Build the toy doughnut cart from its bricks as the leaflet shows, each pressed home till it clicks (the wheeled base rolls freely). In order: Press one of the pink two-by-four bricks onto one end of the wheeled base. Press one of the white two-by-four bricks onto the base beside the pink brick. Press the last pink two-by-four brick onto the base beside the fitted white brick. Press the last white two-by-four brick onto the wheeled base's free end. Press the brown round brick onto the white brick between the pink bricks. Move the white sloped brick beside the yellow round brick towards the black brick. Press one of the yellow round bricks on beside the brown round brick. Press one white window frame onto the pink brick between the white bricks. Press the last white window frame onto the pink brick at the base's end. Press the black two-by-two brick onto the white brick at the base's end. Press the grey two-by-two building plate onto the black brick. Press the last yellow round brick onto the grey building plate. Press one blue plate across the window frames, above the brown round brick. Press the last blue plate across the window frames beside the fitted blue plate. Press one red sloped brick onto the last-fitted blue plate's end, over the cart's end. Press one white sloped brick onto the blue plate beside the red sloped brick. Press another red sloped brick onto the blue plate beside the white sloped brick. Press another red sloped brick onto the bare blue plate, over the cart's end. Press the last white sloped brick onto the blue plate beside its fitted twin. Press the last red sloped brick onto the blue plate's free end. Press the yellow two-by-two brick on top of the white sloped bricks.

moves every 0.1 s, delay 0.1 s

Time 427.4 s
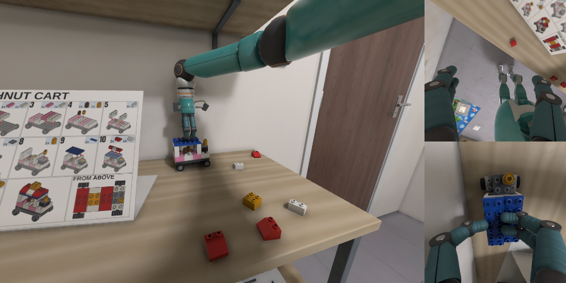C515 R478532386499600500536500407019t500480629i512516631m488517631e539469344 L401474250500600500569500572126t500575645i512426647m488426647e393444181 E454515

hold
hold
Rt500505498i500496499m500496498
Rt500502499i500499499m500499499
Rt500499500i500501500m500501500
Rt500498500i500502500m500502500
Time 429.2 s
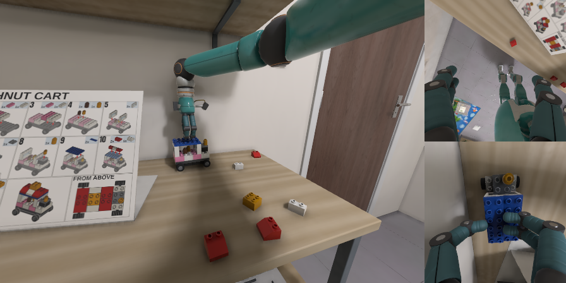C515 R478532387499600500536500407022t500480629i512519631m488519631e539469344 L401474250500600500569500572126t500575645i512426647m488426647e393444181 E454515

R497500500t500502500i500496500
R498500500t500502500
R497500499t500500499i500499499
R498502499t500503498i500496498m500496498
R499505500t500500499i500499500m500499500
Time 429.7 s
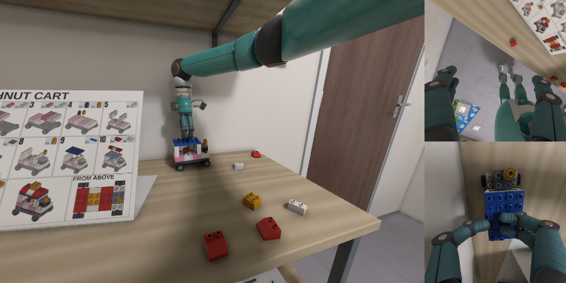C515 R476532386500600500536500407015t500483629i512515630m488515631e536469343 L401474250500600500569500572126t500575645i512426647m488426647e393444181 E454515

R500507500t500502499i500498499m500498499
R500507500t500500501i500502501m500502501
R500509500t500501502
R500510501
R501510501t500499503i500502502m500502502
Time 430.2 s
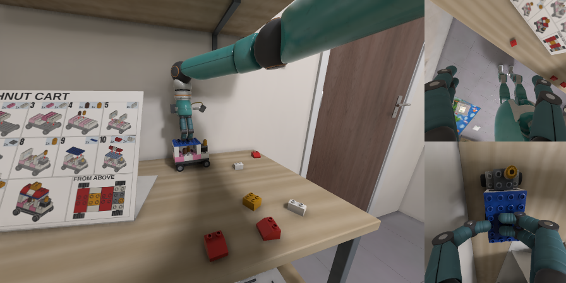C515 R475534386500600500536500407011t500485628i512513629m488513629e536470343 L401474250500600500569500572126t500575645i512426647m488426647e393444182 E454515

R502508500
Rt500498503i500502503m500503503
Ri500503503
hold
Rt500498503i500503503m500503503
Rm500504504
R502505500t500497504i500504504
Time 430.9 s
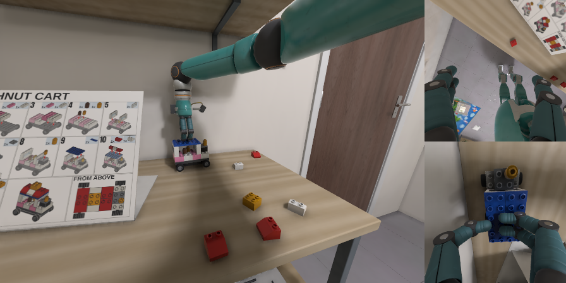C515 R475534387499600500536500407011t500486628i512513629m488513629e536470343 L401474250500600500569500572126t500575645i512426647m488426647e393444182 E454515

R502500500
R501490500
R502479501501501500500t500497502m500503502
R511471501501505500500t500500499i500499499m500500499
R522473501500512500500t500501498i500498498m500498498
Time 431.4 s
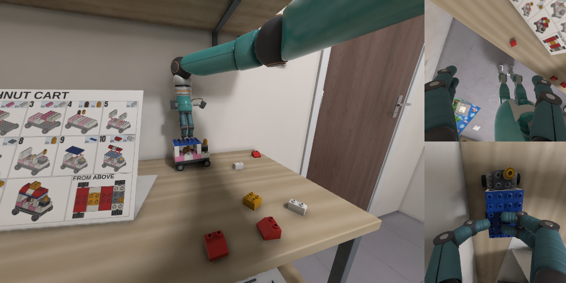C515 R476529386500600500535500406017t500483632i512517633m488517633e537468343 L401474250500600500569500572126t500575645i512426647m488426647e393444181 E454515

R530487502500522500500t500502498
R533502503500529500500e532493501
R533509503499533500500i500499499m500499499
R530508503499534500500
R526507503500533500500
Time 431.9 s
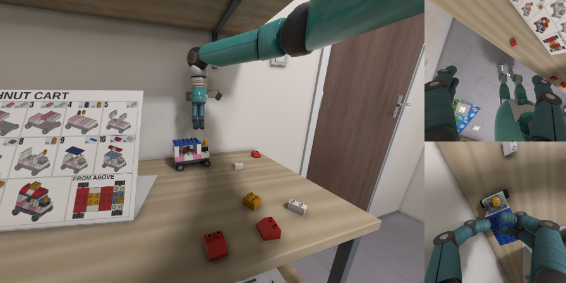C515 R491524388500600501493501400014t500484630i512515631m488515631e552463344 L401474250500600500569500572126t500575645i512426647m488426647e393444181 E454515

R525507504500533499500
R524507505500534499500
R523507505500534500500
R522506506500534500500e515496497
R522506506500533500500e512496498
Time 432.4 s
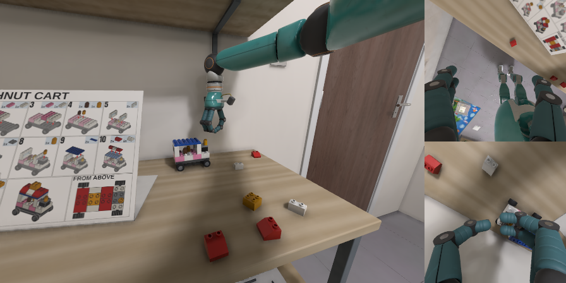C515 R505527390500600500435500424013t500485630i512515631m488515631e563463343 L401474250500600500569499572126t500575645i512426647m488426647e393444181 E454515

R521506506500533500500e513498497
R521506507500533500500e512499497
R521506507500533500500
R520505508500534500500
R520506508500533499500
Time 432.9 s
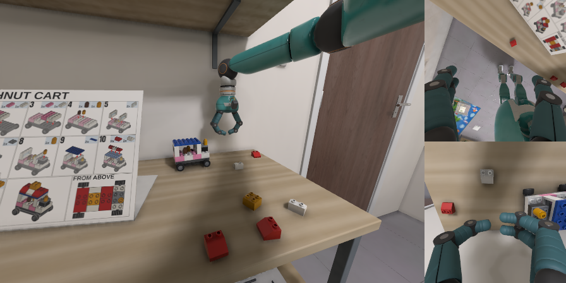C515 R517530394500600500402500478013t500485630i512515631m488515631e570462342 L401474250500600500569500572126t500575645i512426647m488426647e393444181 E454515

R521506508500533499500
R521506508500534500500
R521506509501534500500
R522506510501533500500
R523507509500533500500e506499498
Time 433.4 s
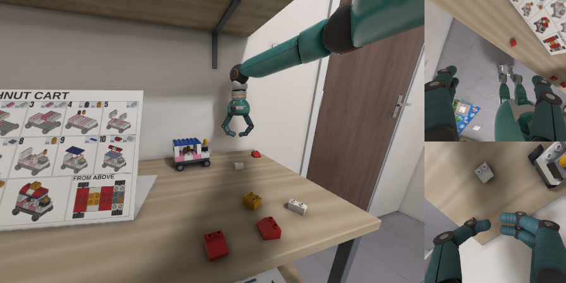C515 R528534398500600500409500541013t500485630i512515631m488515631e574462341 L401474250500600500569500572126t500575645i512426647m488426647e393444181 E454515

R524507510500534500500e504499499
R525506511500534500500e504501499
R528507512500533500500e504503499
R529510512500532499500e502505500
R524513511501527500500
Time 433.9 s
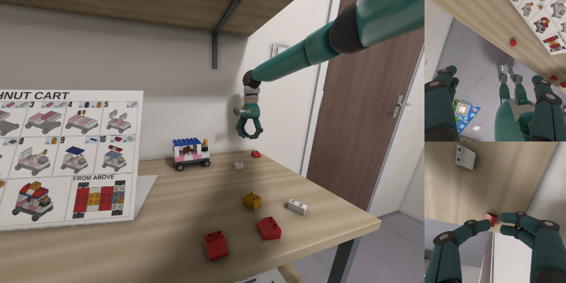C515 R542537404500600500451500587013t500485630i512515631m488515631e577463340 L401474250500600500569500572126t500575645i512426647m488426647e393444181 E454515

R518516508501520500500
R509509504500511500500
R503503501
hold
hold
